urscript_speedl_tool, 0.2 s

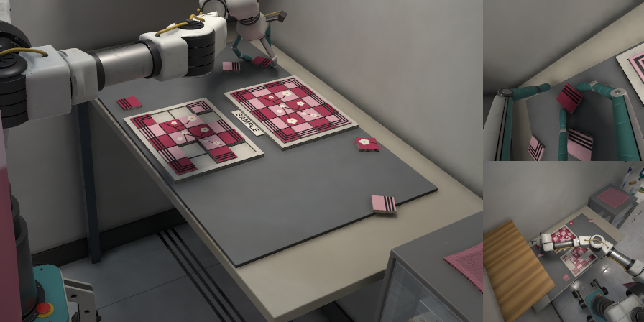R 111 891 1760, 25 81 53, -35 59 -73, 64, tips 0 -38 199, 34 19 199, -34 19 199. Base. Camera 922, 3 58 81, 100 -6 0

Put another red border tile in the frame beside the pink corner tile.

speedl(in_tool([0.000, 0.000, 0.000, 0.00, 0.00, 0.00]), a=5)
rq_move(186)
set_thumb([0.000, 0.017, 0.000])
set_index([-0.018, -0.011, 0.000])
set_middle([0.021, -0.011, -0.001])
set_base([0.000, 0.000, 0.00])
